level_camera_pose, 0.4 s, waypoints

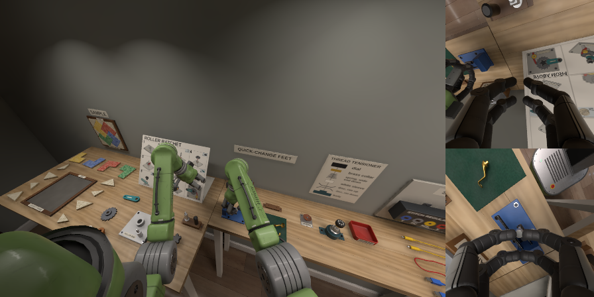R 54 644 409, 0 100 0, -76 0 -65, 7, tips 19 -12 130, 18 12 130, -18 6 129, -18 -6 129. L -118 547 476, 33 90 29, -80 10 59, 10, tips 18 13 147, 18 -13 147, -18 -13 146, -18 13 147. Base. Camera 704, 0 59 81, 100 0 0
R514661352500600500424500435007t500500500i500500500m500500500r500500500 L471637369533590529420510559010t500500500i500500500m500500500r500500500 B500500500

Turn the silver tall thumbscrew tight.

R516661353500600500400500502000t500505498i500492496m500493496r500507496 L470637369533590529420511559011m500499500
